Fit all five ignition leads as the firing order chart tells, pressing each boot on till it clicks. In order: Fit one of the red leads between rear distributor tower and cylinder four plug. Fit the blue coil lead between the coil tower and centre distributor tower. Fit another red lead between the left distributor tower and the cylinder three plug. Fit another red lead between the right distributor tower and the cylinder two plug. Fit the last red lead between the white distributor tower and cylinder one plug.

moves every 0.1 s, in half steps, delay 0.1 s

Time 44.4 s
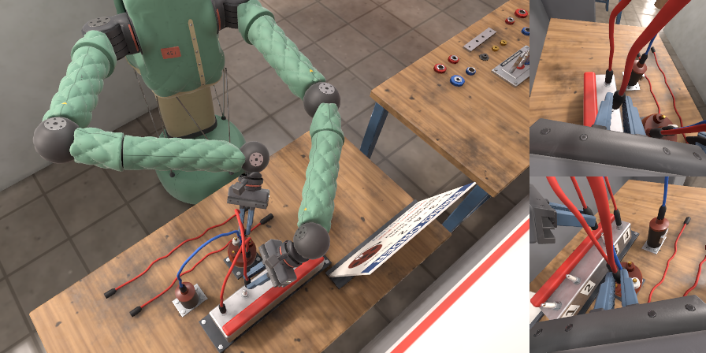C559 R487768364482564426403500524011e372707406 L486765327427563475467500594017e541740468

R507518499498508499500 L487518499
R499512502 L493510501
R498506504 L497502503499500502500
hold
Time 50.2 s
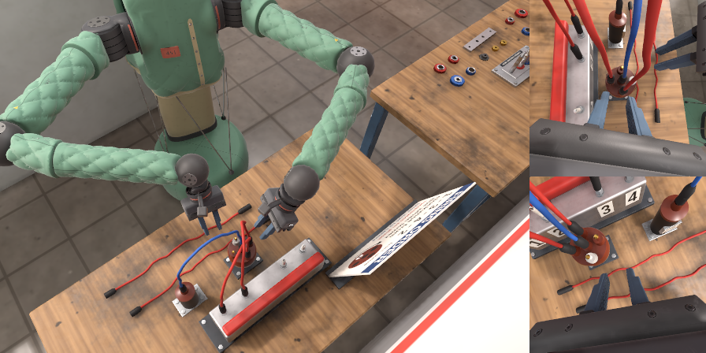C559 R454773368518595474420499440029e323715410 L495760369461590481457500591029e570721493

R393520470530440526500 L481520566519494460500e477444488
R387522465526438531503 L473530563522494459503e463452474
R386524462523438532500 L472534560523494457500e456460466
R386524460520440535500 L475536559523494457500e448464458
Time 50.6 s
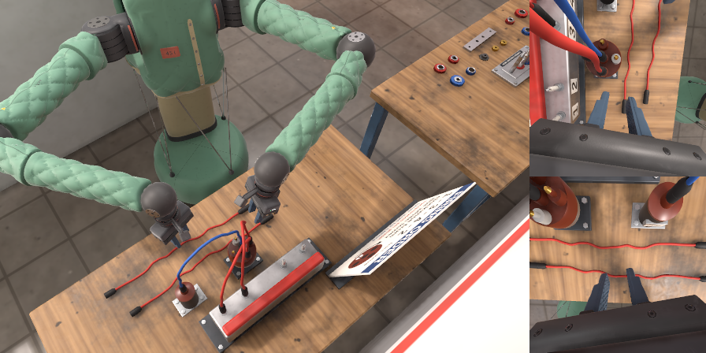C559 R433778361506600496449500414032e313718412 L490766380487599493454500589032e566709491

R391522460515440537500 L476536555524494460500e446472458
R396524458510440539500 L480542552523494462500e442480453
R404526455505442539500 L484546548522492464500
R409528453500440541500 L487554545523492462500
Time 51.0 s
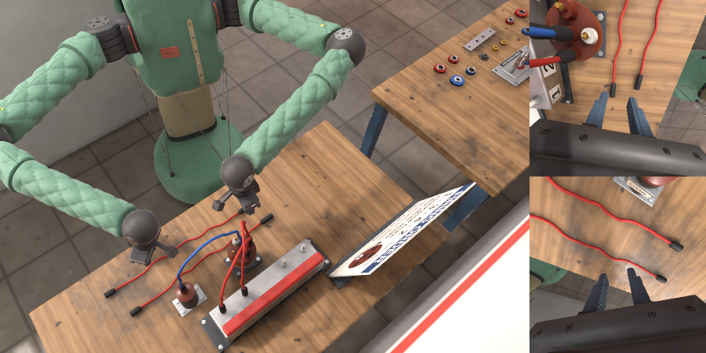C559 R410785352479598502490500400032e311718413 L486776391516598509449500586032e556702485

R413530450495438541503 L488556543525494463503
R416530447491440542500e510494498 L489556541524494465500
R418526448487442540500 L490554539523494466500
R431520453485446535500 L491546537520494469500
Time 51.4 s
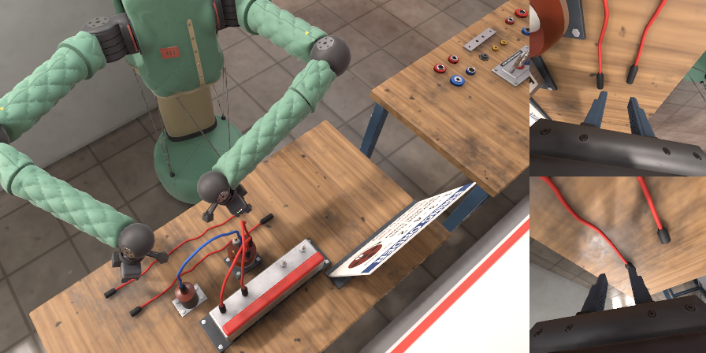C559 R389793339453586481539500408035e310717414 L483790400543586529445500583035e543702475

R442520458486454529500 L490540533518496473500e432508456
R461512470487466521500 L494528524512496481500e437494464
R477504483490478513500 L496516514507498488500e452494475
R490500493 L501506509e470504483
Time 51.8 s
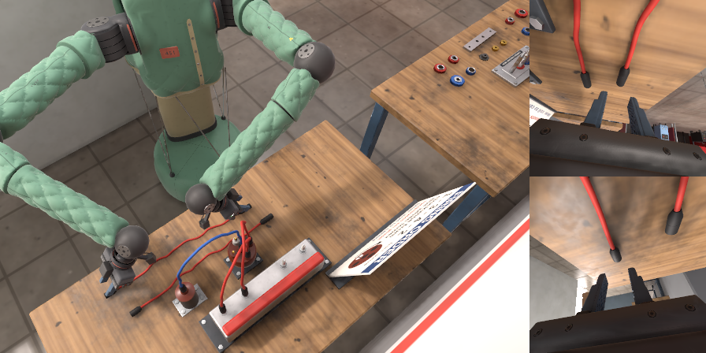C559 R382796333448578464557500418035e305716416 L482795404552577536443500582035e532700470

hold
hold
hold
R499496502 L499498502500500500500
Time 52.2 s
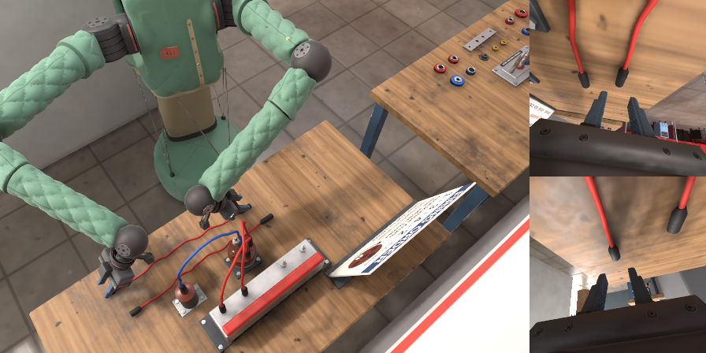C559 R381796333448577463558500418035e305716416 L482796404553577536443500582035e532699469

hold
R501502503 L500504504
R503516503 L500518504500498500500
R504530502 L501532503
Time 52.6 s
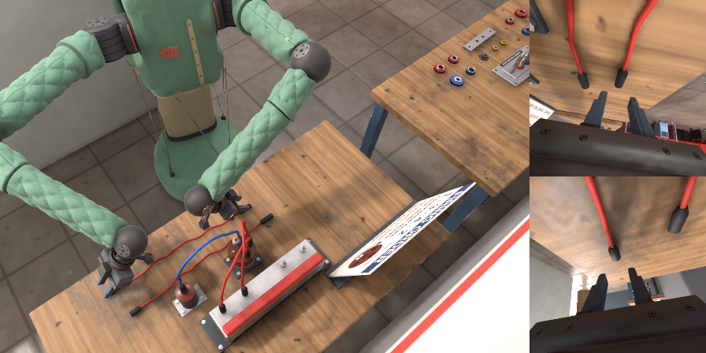C559 R381799333448577463558500418035e305717415 L482799404552577537442500582035e532701469

R502536501 L502538501
R501532503 L500534500
R501526503 L499526502
R501516503 L500516504
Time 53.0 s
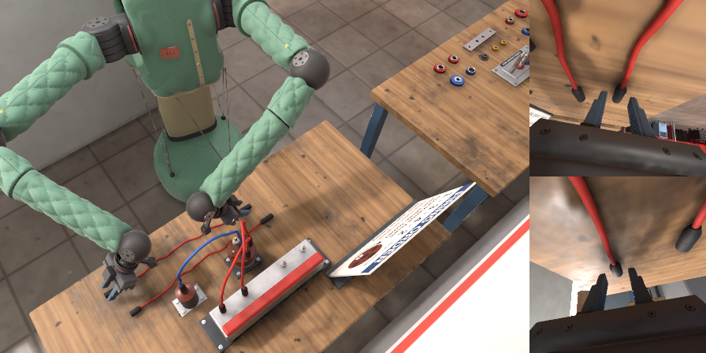C559 R382806333448577463558500418035e307721414 L482806404553577537442500582035e531706467

R501504503 L500506504
R501500503
R501498503
L502498501
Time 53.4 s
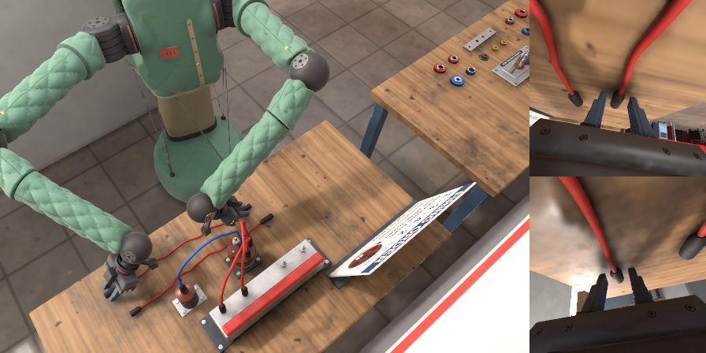C559 R382807333448577463558500418035e307721414 L482807404552577537442500582035e531706467

R501496503500502500465 L502498501500500500465
hold
hold
hold
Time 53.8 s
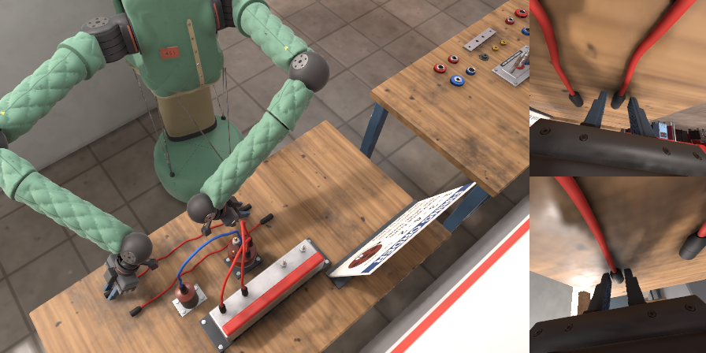C559 R382807333448577464557500418012e307721414 L482807404553577537442500582017e531707467

hold
hold
L501498503
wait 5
R503496503 L503498503
hold
hold
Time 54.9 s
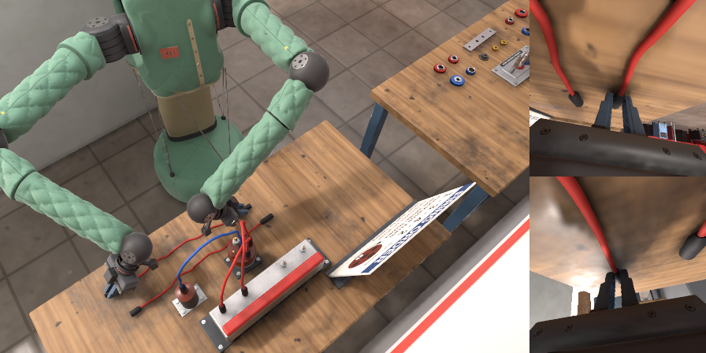C559 R382807333448577464557500418011e307721414 L482807404552577537442500582017e531707467

hold
R501488503502500494500 L501490503495500507500
R505478504508500486500 L502480501489500515500
R515460511518502473500 L512464498480498526500
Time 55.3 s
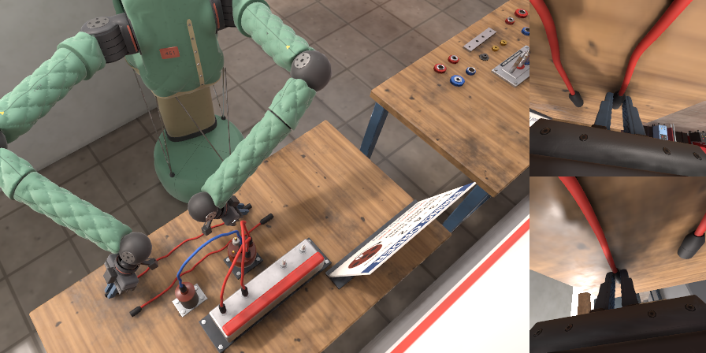C559 R382806333451580466557500418011e306721415 L482805404549580534442500582017e534705469

R530446517527504462500e484498506 L525450493473498538500e583486555
R554436527534506451500 L545440487466500549500e605480580
R573432533536510446500 L561434478462500553500e621498598
R590434538536514441500 L575434471459498556500e628528607
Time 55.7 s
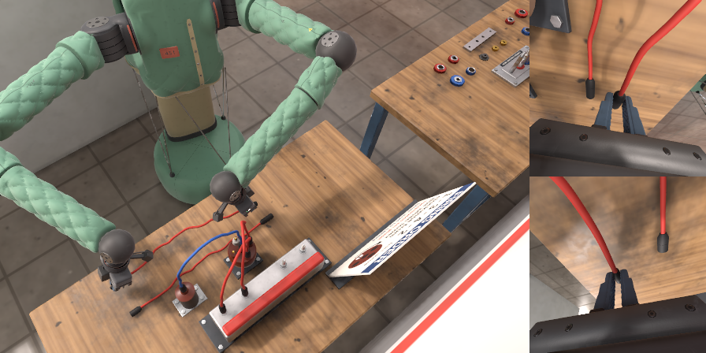C559 R393793338481597488553500415011e301720417 L491794401518597513442500581017e558700487

R606434543535516439500 L579434462459496556500e619546607
R616436549533520438500 L571436450457490555500
R621440552530524439500 L557438437456482551500
R628448552526528439500e513534490 L539440423458476547500
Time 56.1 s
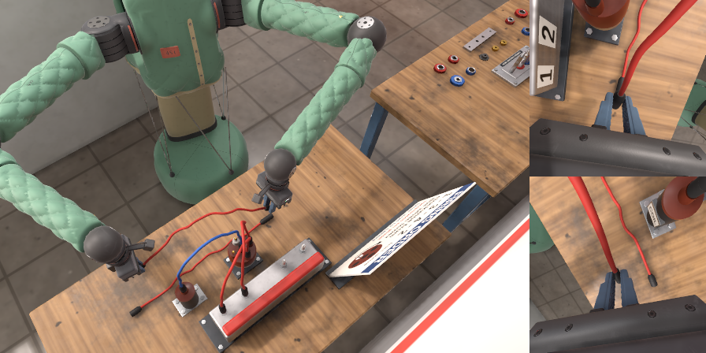C559 R420778348531594512537499407011e300725417 L507779387475594478434500575017e580710508

R630452551523532442500 L526444413457472545500
R635452545516534446500 L520446406458468538500
R638456537511536448500 L520448402460464533500e501536492
R634462522507538459500 L517454403466462523500e484510471
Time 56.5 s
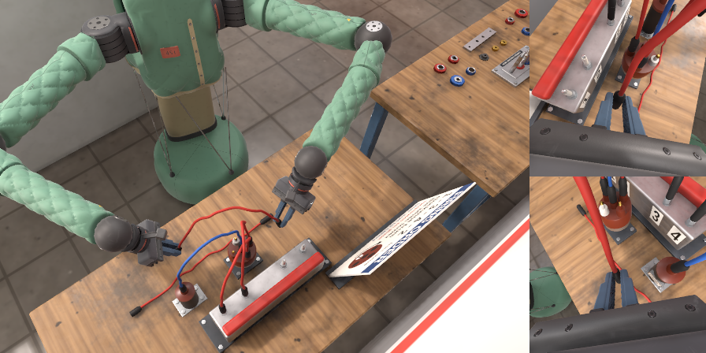C559 R445770356563577510516500401011e301730416 L511769370462577449420500560017e585718513

R632468511503540468500 L515460404473462517500e472498458
R618480503500534478500 L509474419481468509500
R598498499499526487500 L505494437487476505500
R571514498499514493500e561500478 L500510459493484501500
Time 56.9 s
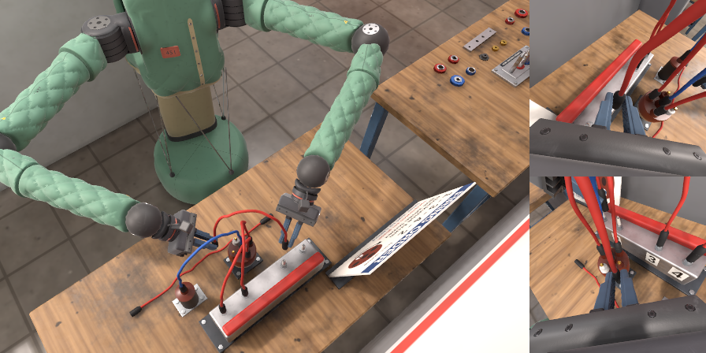C559 R469766356576565494492500400011e312729411 L514764352469565430409500541017e581716507

R548520499497506497500e551506483 L497520477
R526518500498502499500 L495516491
R514510502 L494508498
R507504503 L497504501
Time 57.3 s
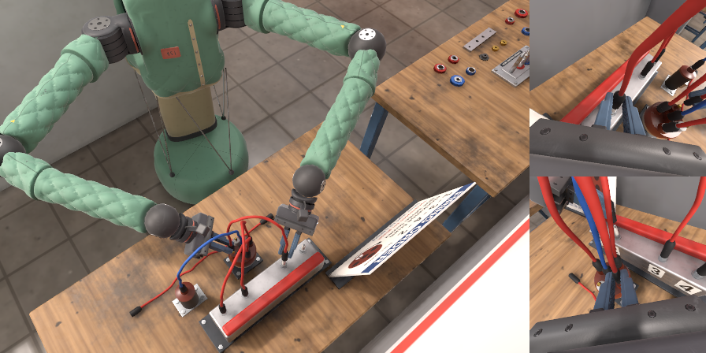C559 R477770355576564492489500401012e317729409 L513768348471564429407500538017e579717504

hold
hold
hold
R500502504 L500500504
R500506504 L498504504
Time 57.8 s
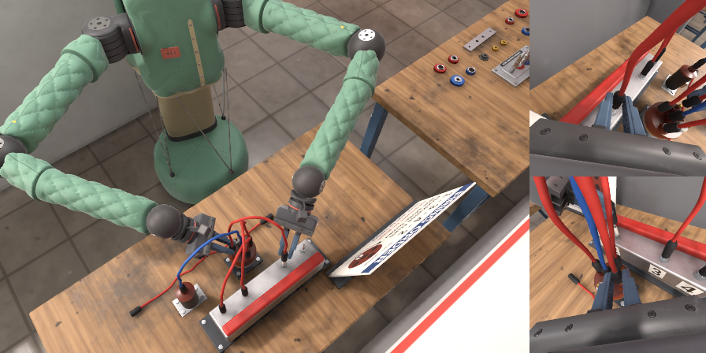C559 R477771355576564492489500401016e318729409 L513768348471564429407500538017e578717504

R500510504 L498508504
R501512503 L498514504
R499514502 L500522504
R499514502 L501528503
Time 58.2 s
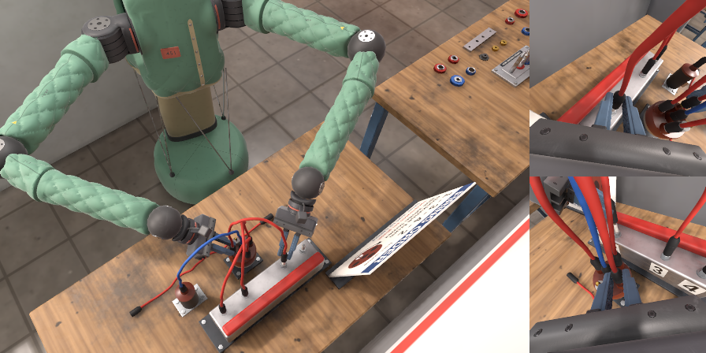C559 R477774355576564492489500401017e318731409 L513771348471564429407500538017e579719503

R501514503 L501530503e492524483
R501518503 L499532502e492526483
R500524504 L498534504e492526483
R500524504 L498532504
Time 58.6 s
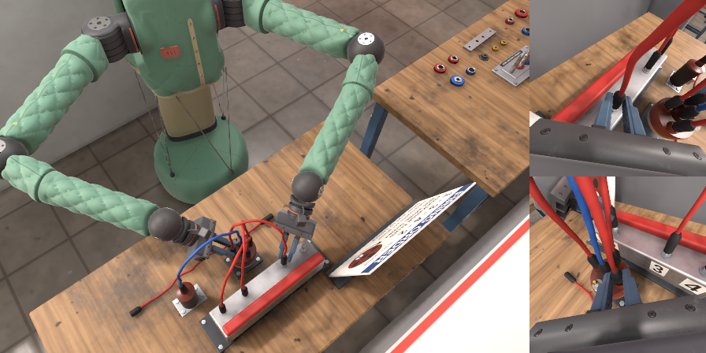C559 R477776355577563491489499401017e318732409 L513776348471562427407501537017e579721503

R500530504 L499538502
R501532503 L499540502
R500526504 L499528502
hold
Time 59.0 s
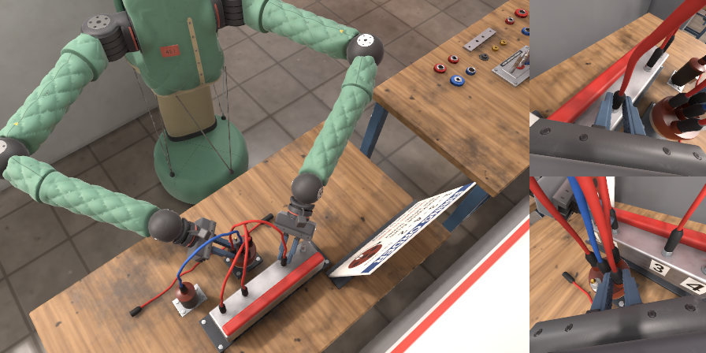C559 R477778355578562491489499401017e318734409 L513778348471562427407501537017e579722503

hold
R500514504 L499514502
R500502504 L499502502
R500498504 L498496504
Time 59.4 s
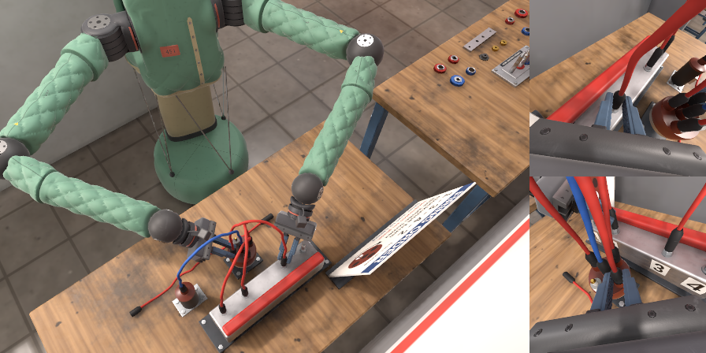C559 R477778355577563491489500401017e318734409 L513778348471563428407500538017e579722503

R500494504 L498492504
hold
R500492504
hold
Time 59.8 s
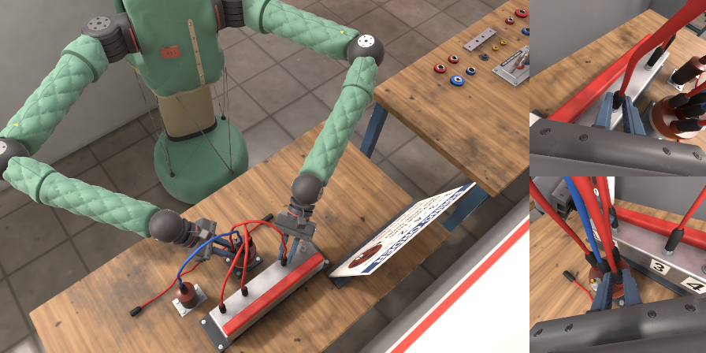C559 R477778355576564492489500401017e318733409 L513778348471564429407500538017e579721503

hold
R500494504500500500510 L498492504500500500510
R500494504500500500509 L498492504500500500509
L498494504
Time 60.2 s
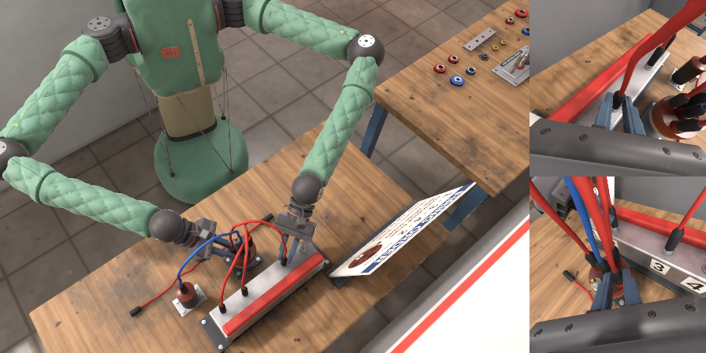C559 R477777355576564492489500401026e318732409 L513777348471564429407500538026e579721503

hold
R499500502
hold
hold
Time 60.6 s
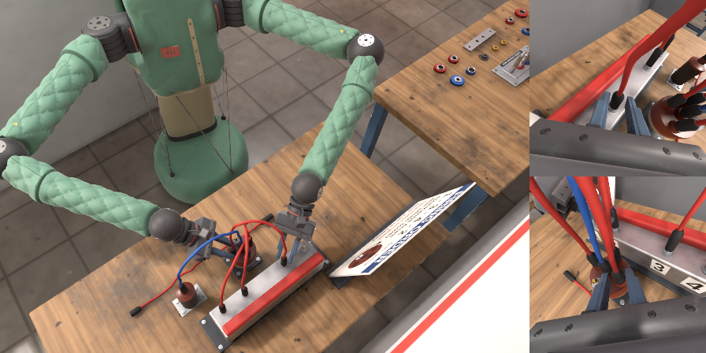C559 R477777355576564492489500401026e318732409 L513778348471564429407500538026e579721503

hold
R496494505 L501492507
R490486504 L504486515
R472480505499498502500 L506480527503502499500
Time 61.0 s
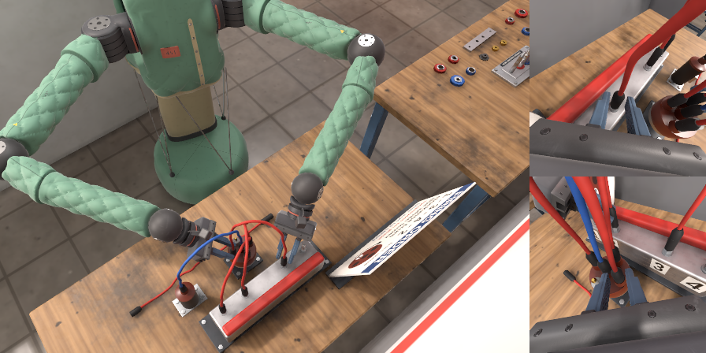C559 R476776355576564492489500401026e317732409 L513777349471564429407500537026e579720504

R450476505501494509500 L503476543508506497500
R425480503500488520503 L499476558517512492503
R402486501501480533500 L495482574528520486500e500482504
R385496494499474543500 L486496583539528480506
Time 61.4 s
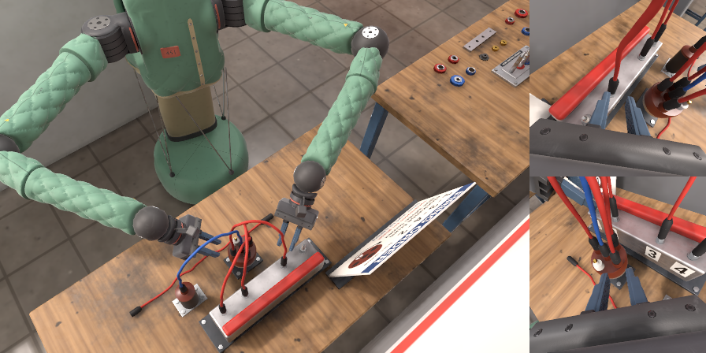C559 R460773355567574498498499400029e309729412 L513773361470574440411501545027e582716509

R377508487497468553500e506466501 L476506586547536472500
R382520476494466560503e524462495 L473518584548540468503
R393524465489464561500e545464487 L475524583545542465500
R409526454485464561500e556462485 L477532579542544462503
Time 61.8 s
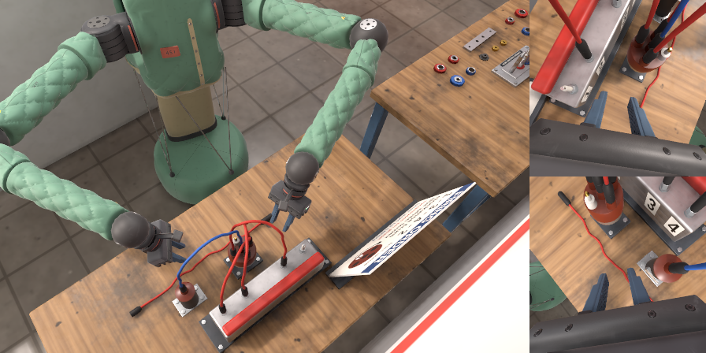C559 R433778349527596507526499403032e309720413 L508777380480596479430501571038e578709505

R421526445481464559500 L478534571540544458500
R427530436477464560503 L478538562537542453500
R431536432473466558500 L482542551535538448500e420470422
R434540431467468558500 L484542537532532444505e404470413
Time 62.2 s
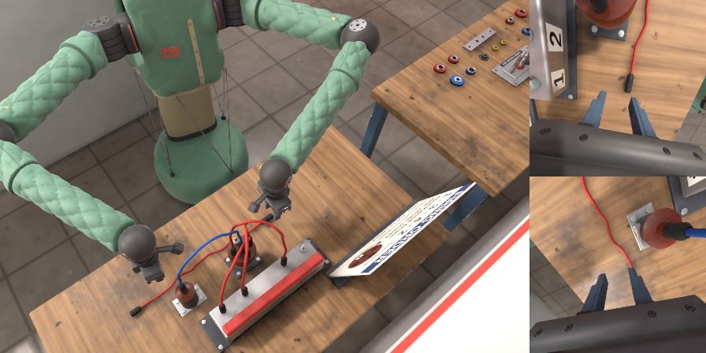C559 R417786336485599492550500413035e319714411 L504786392513599506454500589043e566701494

R436540431464470554500 L486542522530526441500
R441538435463472552503 L489538515525524441500
R452532445467476542500 L492532509520520448500
R468522458473482532500 L494522508515514459500
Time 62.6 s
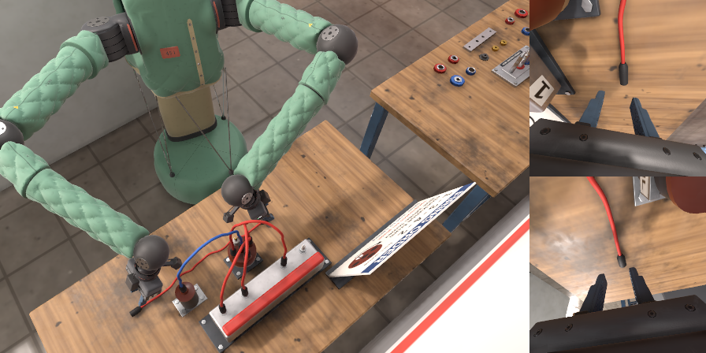C559 R405794322458583464565500424038e326711409 L502794395552583517469500595043e546696479

R479512474481488520500 L495514507509510473500
R488504486488492512500 L498506504504506484500
Re522506494
hold
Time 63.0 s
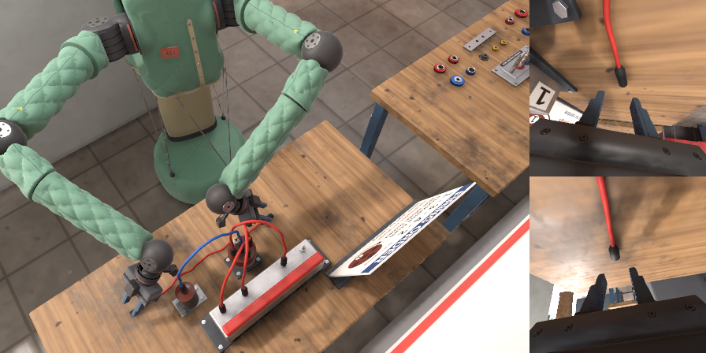C559 R403796319454577457569500427038e327711409 L501796395561577518472500596043e538695475

hold
hold
R502514501498500499500 L499512502498502499503
R502530501 L501528503498504499500
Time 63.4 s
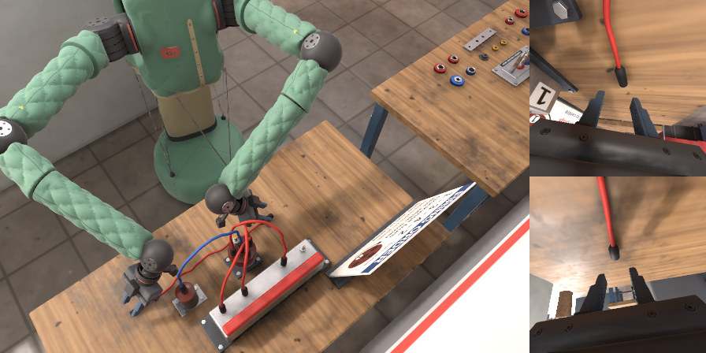C559 R403798319454577456569500427038e327711409 L501798395561577517473500596043e538696474

R501538503 L502538501499506502500
R501536503 L502538501
R501530503 L501530503500502500500e486528481
R501520503 L499520502
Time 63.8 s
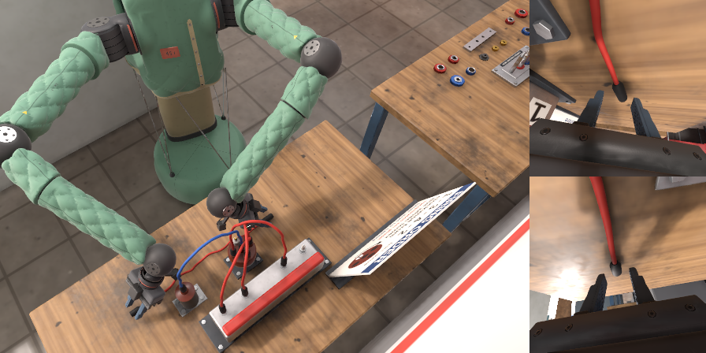C559 R403806319454577456569500427038e329715408 L501806394561577515476500597046e538700473

R500510504 L498510504
L500504504
R501496503 L501500503
R502496501500500500462
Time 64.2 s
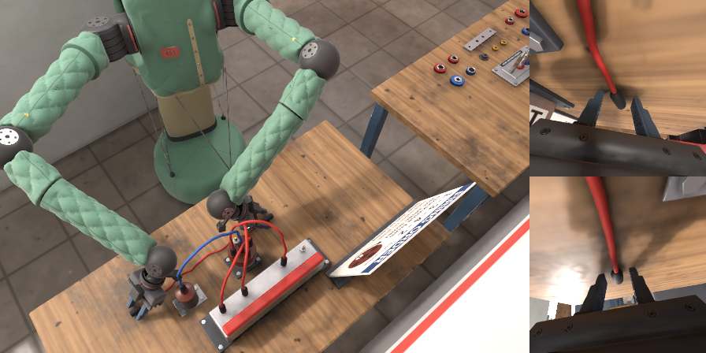C559 R403807319454577456569500427038e329716408 L501807395561577515476500597046e538701472

hold
hold
L501498503
L501498503500500500460
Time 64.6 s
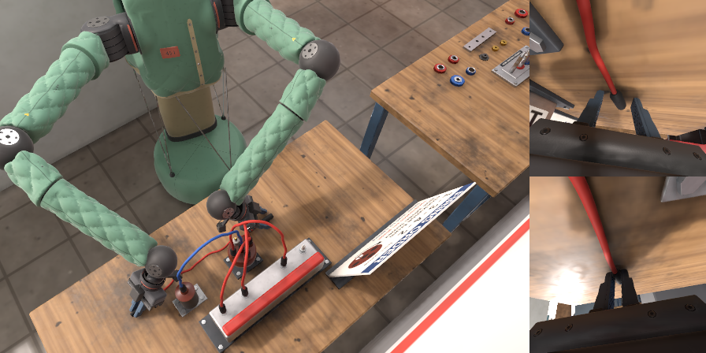C559 R403807319454577456569500427011e329716408 L501807395561577515476500597046e538701472

L501498503500500500460
L501496503500500500460
L501496503500500500460
L501496503500500500490
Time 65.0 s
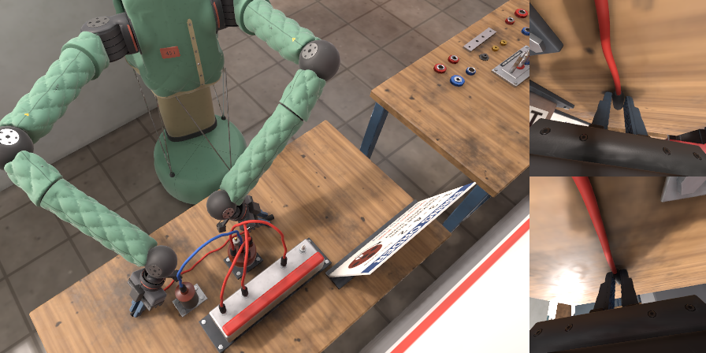C559 R403807319454577456569500427011e329716408 L501807394562577515476500597017e538701472

L501498503500500500491
R499496502 L501498503500500500492
L501498503500500500491
hold
hold
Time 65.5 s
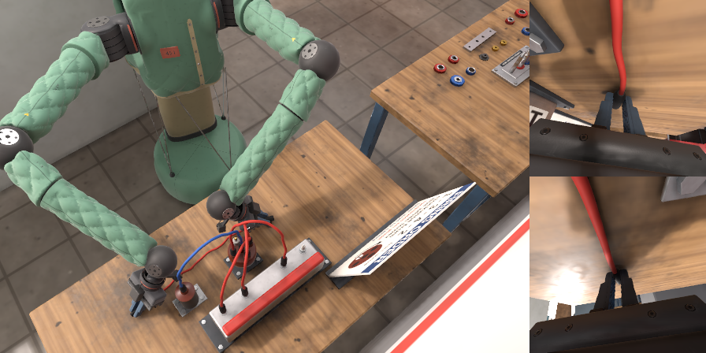C559 R403807319454577456569500427011e329716408 L501807394562577516476500597017e537701472

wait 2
R501488503504500495500 L501490503497500507500
R502478505511500489500 L503480503496500516500
R508462512520502478500 L509464499492502529500
R518450523529506467500 L517452496488502543500
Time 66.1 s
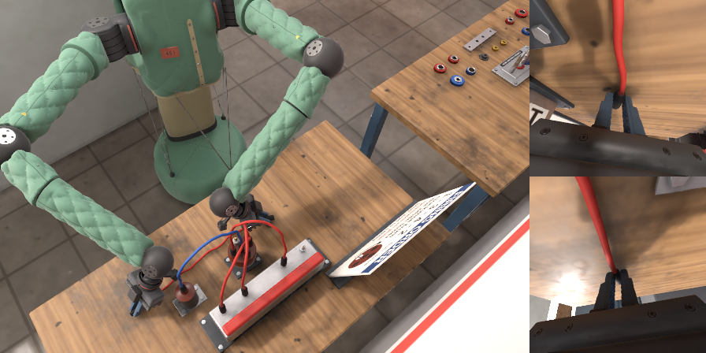C559 R404804320461584463568500427011e326715409 L502804394552584513476500597017e544700477

R531438539538512457500 L534440493485500555500
R545432552543518451500 L550432489483502565500
R560432563542522448500e489518500 L562430483483502566500
R570432571540524447500e486518503 L566430478483498565500
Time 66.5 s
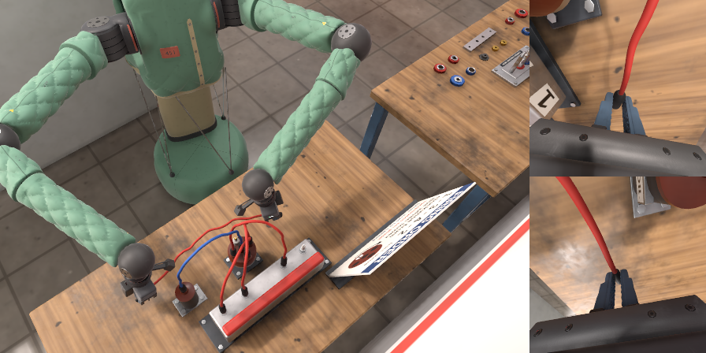C559 R415789331495600495557499418011e318716411 L513789391506600501477500597017e569704496

R580434573536528446500 L558434471484494563500
R590438575532534444500 L546434463483488560500e550562545
R601444574526538444500 L534440456480480557500e534558528
R612446574522542444500 L526442448479472554500
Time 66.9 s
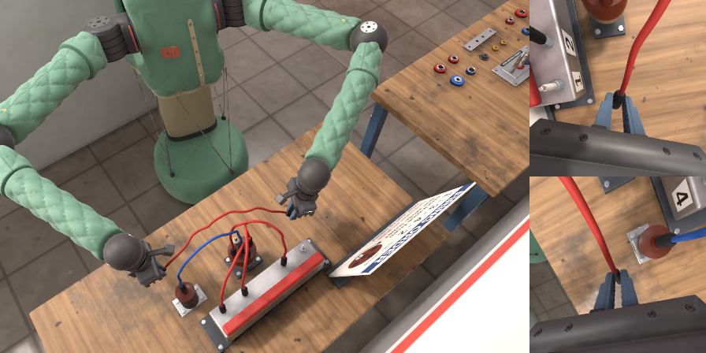C559 R435776346536593512534499406011e311721413 L522775382464592486466500594017e582714509

R617450572516544446500e492532499 L522446444479468550500
R619452568513546449500e496524498 L521448441477466544500
R617458563506550455500e506512496 L519454445477464538500
R614468555501552461500e520492493 L518462449479464530500
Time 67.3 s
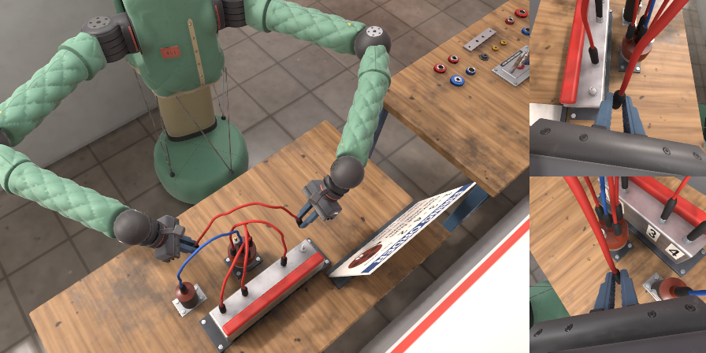C559 R460768359567574499499499400011e307724414 L526765369444573461443500582017e587724514

R603480544499550471500e538478488 L514476452482466523500
R587494535498542480500e550472484 L508494460487472516500
R563510525497528486500e550480484 L504508471492480509500
R540520513497516492500e540496487 L499518482496488505500
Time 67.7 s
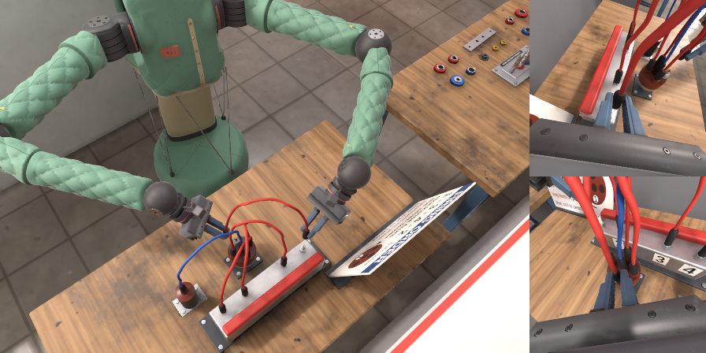C559 R476768365574564479472500404011e314717412 L528765361445564445429499570017e588727515

R519518506500508496500e533508488 L495518491497494501500
R507512503 L494512498
R501504503
L497498503
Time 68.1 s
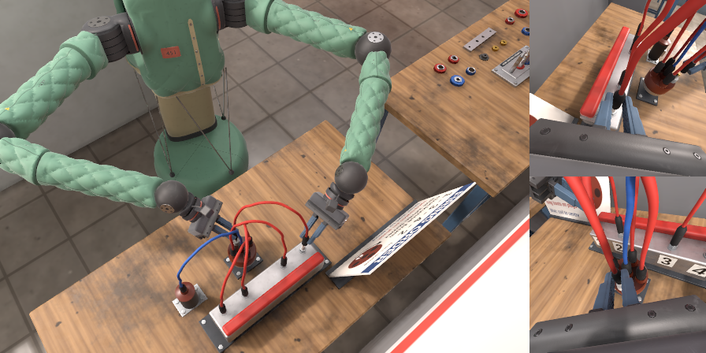C559 R478771365574563477470500405013e316717411 L528768360446563444428500569017e587729515

hold
hold
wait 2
L497496501
hold
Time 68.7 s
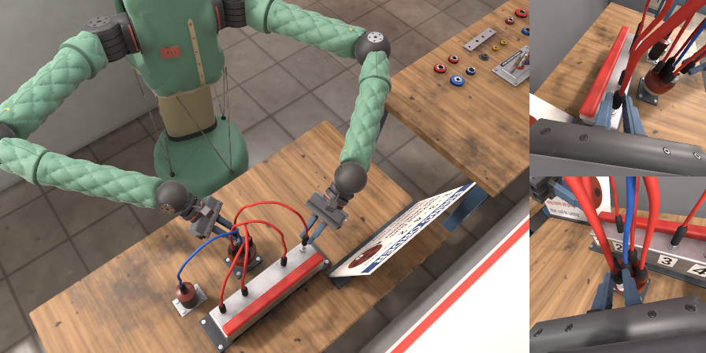C559 R478771365574563477470500405017e316717411 L528768360446563444428500569017e587729514

hold
hold
R497500501 L497500503
R497504501 L497504503
R499508502 L499508502
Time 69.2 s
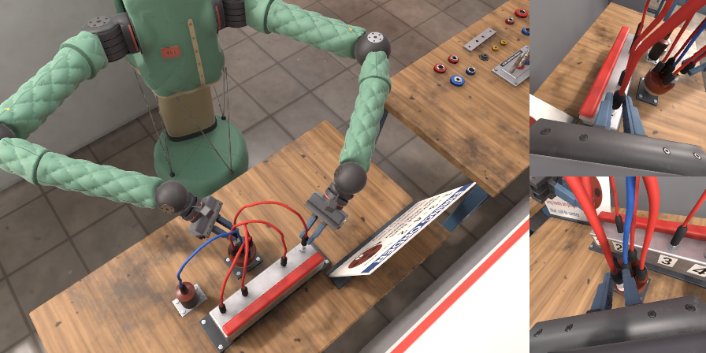C559 R478772365574563477470500405017e316717411 L527769360446563444428500569017e587729514

R500512504 L499512502
R500514504 L499520502
R499514502 L498528504
R499516502 L498532504
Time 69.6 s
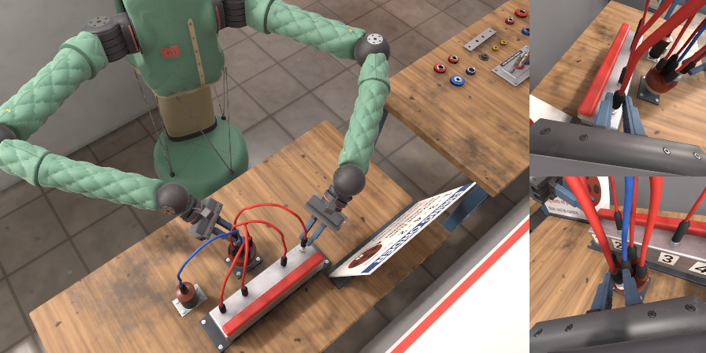C559 R478775365574563477470500405017e316719411 L527773360446563444428500569017e587731514

R498518504499500502500 L498534504
R497522503 L499532502
R497524503 L497528503
R497528501 L497532503
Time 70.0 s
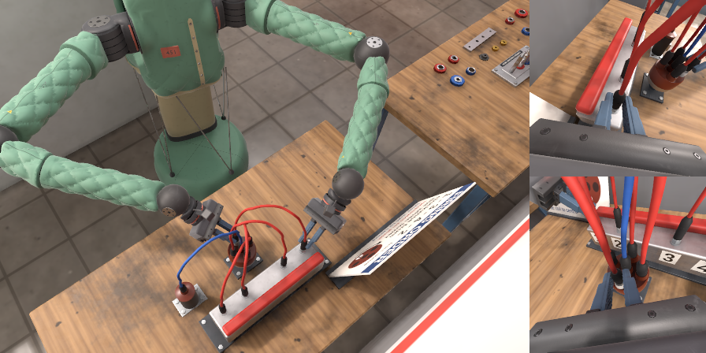C559 R478776365575562476470499405017e317721411 L528777360446561443428501569017e588735514

R497532501 L497536501
hold
R497524503
hold
